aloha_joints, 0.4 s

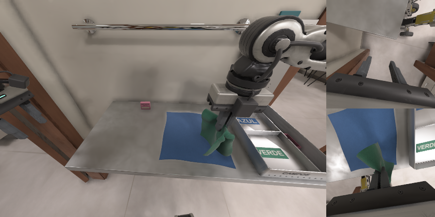R joints 114 58 -92 129 -69 95 -98, 315 -194 137, 0 1 -100, -16 -99 -1, 4. L joints 88 77 -71 106 101 -104 -68, 383 364 121, -1 -11 -99, -99 16 0, 51. Torso joints 307. Base. Head -6 39. Camera 125 -9 371, 77 -8 -63, -10 -99 0
[1.540, 1.338, -1.239, 1.846, 1.759, -1.817, -1.179, 0.46, 1.981, 1.006, -1.604, 2.260, -1.203, 1.663, -1.714, 0.03, 0.307, 0.000, 0.000, 0.000, -0.100, 0.681]

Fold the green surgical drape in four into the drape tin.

[1.541, 1.337, -1.239, 1.847, 1.758, -1.818, -1.178, 0.46, 1.984, 1.114, -1.595, 2.298, -1.206, 1.707, -1.776, 0.00, 0.307, 0.000, 0.000, 0.000, -0.101, 0.681]
